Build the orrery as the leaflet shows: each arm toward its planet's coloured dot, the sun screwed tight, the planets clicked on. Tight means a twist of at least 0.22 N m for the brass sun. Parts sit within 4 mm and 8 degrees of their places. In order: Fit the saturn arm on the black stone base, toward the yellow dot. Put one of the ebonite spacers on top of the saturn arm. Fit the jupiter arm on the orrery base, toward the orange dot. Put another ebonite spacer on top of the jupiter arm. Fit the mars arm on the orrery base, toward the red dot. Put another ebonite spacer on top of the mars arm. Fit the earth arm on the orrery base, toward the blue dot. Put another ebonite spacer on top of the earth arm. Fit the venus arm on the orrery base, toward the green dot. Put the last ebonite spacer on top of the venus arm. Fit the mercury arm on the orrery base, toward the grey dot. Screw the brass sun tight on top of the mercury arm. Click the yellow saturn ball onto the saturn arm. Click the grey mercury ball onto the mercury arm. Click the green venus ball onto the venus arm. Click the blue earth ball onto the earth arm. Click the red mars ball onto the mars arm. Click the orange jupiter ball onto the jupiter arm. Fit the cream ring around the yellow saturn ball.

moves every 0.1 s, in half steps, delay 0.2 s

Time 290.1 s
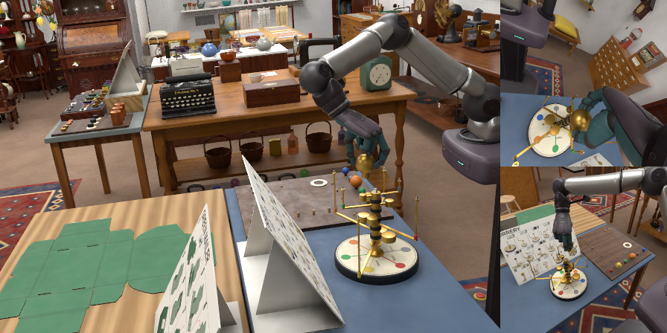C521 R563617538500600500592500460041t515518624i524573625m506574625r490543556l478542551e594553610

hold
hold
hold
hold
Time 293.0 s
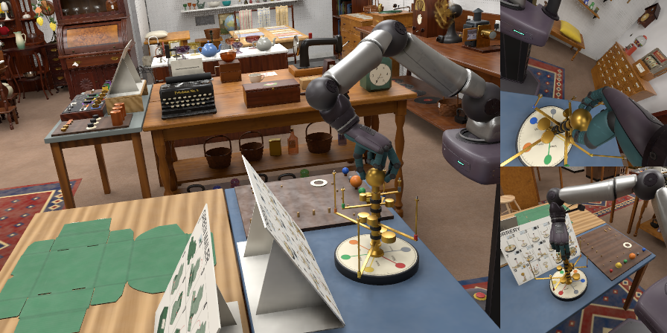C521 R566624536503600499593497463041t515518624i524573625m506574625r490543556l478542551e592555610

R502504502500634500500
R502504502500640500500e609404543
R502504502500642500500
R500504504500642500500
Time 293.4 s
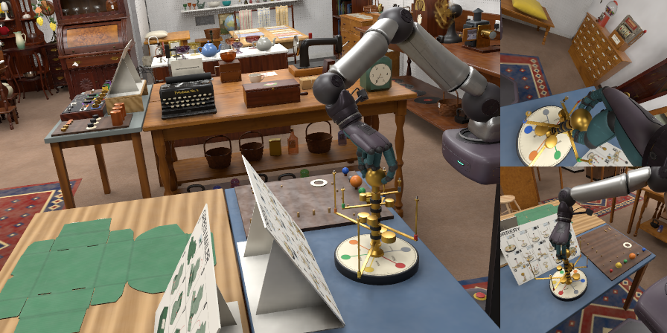C521 R566624535502600499557498418041t515517624i524573625m507574625r490543556l478542551e604543619

R500504504500640502500t503523495
R500504504500628502500
R500506504500614502500
R500504504498602502500
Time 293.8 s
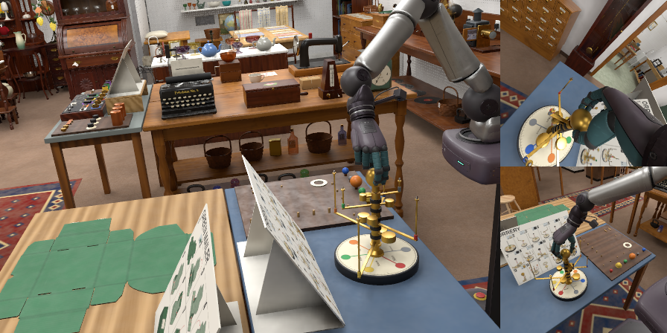C521 R566624535500600499486499401041t515518624i524573625m507574625r490543556l478542551e623530617

R500500504498588502500
R500496504498578502500t503519496i499489497m499489496
R500496504498570502500
R500496504498568502500
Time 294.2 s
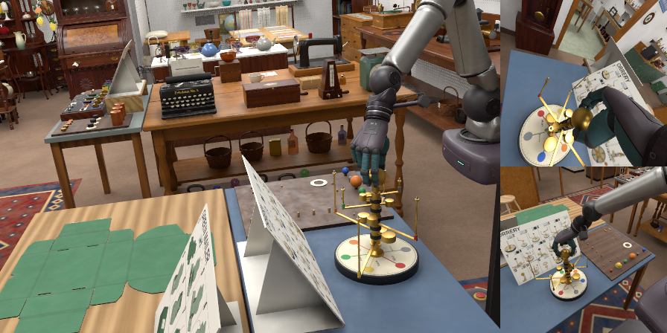C521 R565625535500600499437500422037t516520624i524572625m506573625r490543556l478542551e637525606

R502496504500568502500
R502496502500572502500
R500496502500574500500
R500494502500578502500t500518496
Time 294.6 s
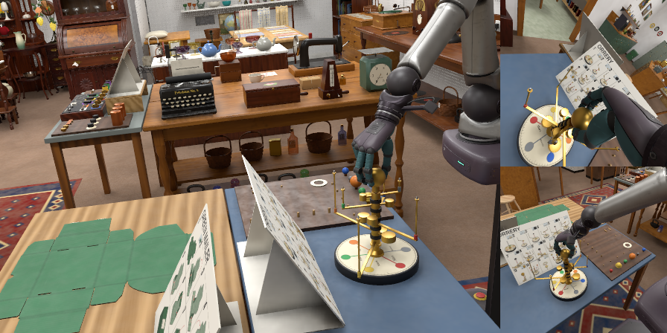C521 R565625536500600499414499450037t517520624i524572625m506572625r490543556l478542551e646524596

R500494504500596502500
R500494504500614502500
R500494504500630502500
R500494504500638502500
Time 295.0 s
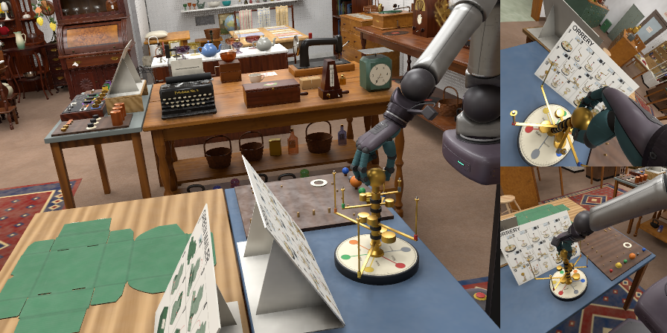C521 R565625536500600500400500492037t517520624i524572625m506572625r490543556l478542551e652527585

R500494504500640502500
R502496504500640500500t499520496i498490498m500491497
R502496504500640500500
R502496504500640500500
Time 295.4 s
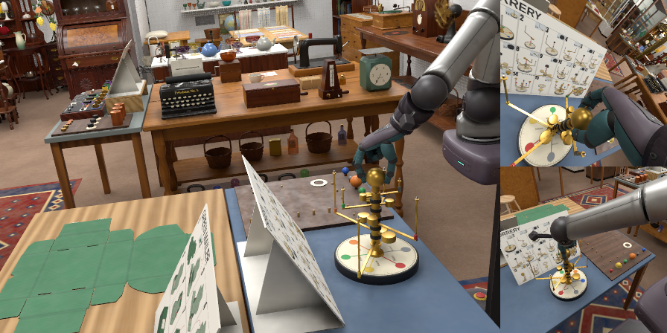C521 R565625536499600500420499560037t517519624i524571625m506571625r490543556l478542551e651535568

R504496504500640500500
R504496504498640498500
R504496504498640498500
R504496504498632498500
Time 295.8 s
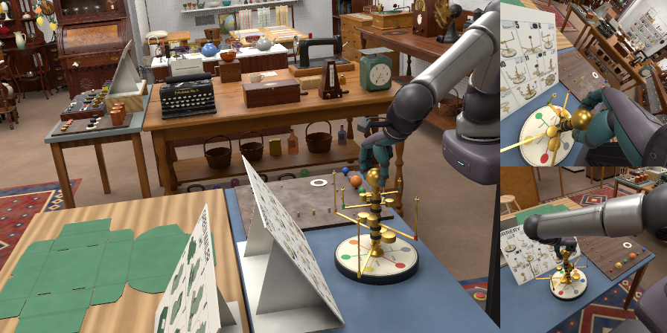C521 R565625536498600500483499599037t515519624i524571625m506572625r490543556l478542551e642547555

R504496504498598498500
hold
hold
R502496504498508498500
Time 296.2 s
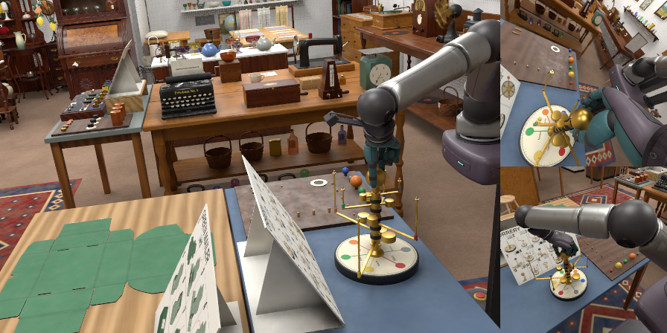C521 R565625536498600501546500589037t515519624i524571625m506572625r490543556l478542551e631555552

hold
hold
R502494502t501516497i499493499m500493498
R502492502498494498500t500505499i500498499m500498499
